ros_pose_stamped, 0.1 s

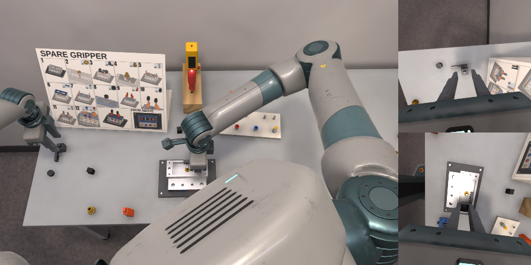R 412 -80 91, -1 0 -100, 96 -29 0, 23. L 652 360 65, 0 0 -100, 98 -22 0, 42. Base. Camera 72 36 1053, 42 -15 -90, -31 -95 1
right_pose: {position: {x: 0.4122, y: -0.0801, z: 0.0907}, orientation: {x: -0.803, y: -0.597, z: 0.003, w: 0.001}}
right_gripper: {position: 0.0230}
left_pose: {position: {x: 0.6519, y: 0.3596, z: 0.0648}, orientation: {x: 0.780, y: 0.626, z: 0.001, w: 0.001}}
left_gripper: {position: 0.0420}
base: {forward: 0.0000, left: 0.0000, turn_left: 0.000}

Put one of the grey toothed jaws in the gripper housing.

right_pose: {position: {x: 0.4120, y: -0.0799, z: 0.0880}, orientation: {x: -0.803, y: -0.597, z: 0.002, w: 0.001}}
right_gripper: {position: 0.0146}
left_pose: {position: {x: 0.6518, y: 0.3597, z: 0.0650}, orientation: {x: 0.780, y: 0.626, z: 0.001, w: 0.001}}
base: {forward: -0.0001, left: 0.0000, turn_left: 0.000}
